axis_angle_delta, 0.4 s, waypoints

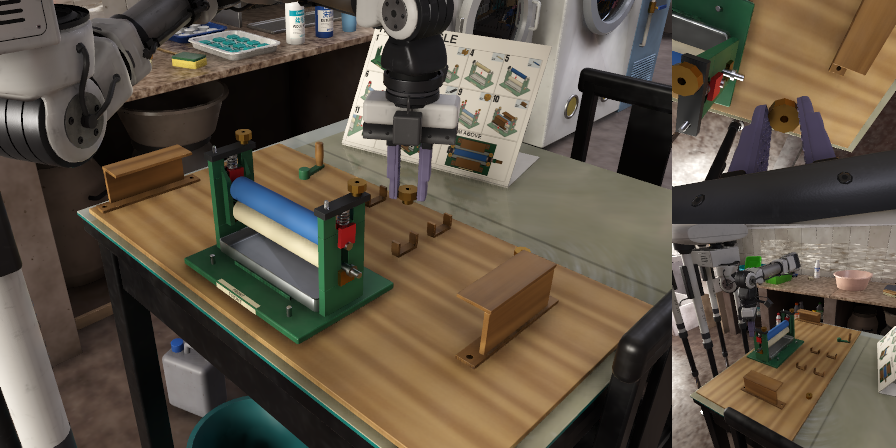R 586 -237 236, 1 -1 -100, 55 -83 1, 24. Base. Camera 5 -724 609, 59 64 -49, 73 -68 0

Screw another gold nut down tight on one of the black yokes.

position: -5.8 7.8 1.5; rotation: 0.00 0.03 1.00 30.8; gripper: 0.0
base: 0.0 0.0 0.0
